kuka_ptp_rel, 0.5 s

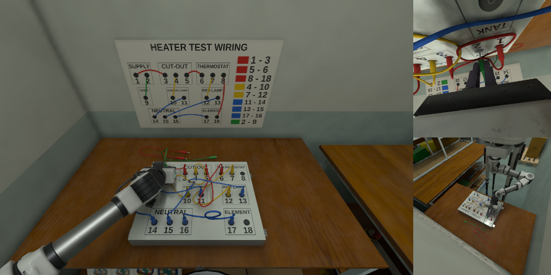R joints -99 84 100 136 143 49 124, 703 163 91, 80 0 -60, 0 100 -1, 11. Torso joints 673. Base. Head 0 39. Camera 255 0 616, 78 0 -63, 0 -100 0

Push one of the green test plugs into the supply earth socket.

PTP_REL {A1 -0.13, A2 -1.16, A3 1.57, A4 -0.52, A5 1.86, A6 -0.48, A7 0.07}
GRIP(0.0)
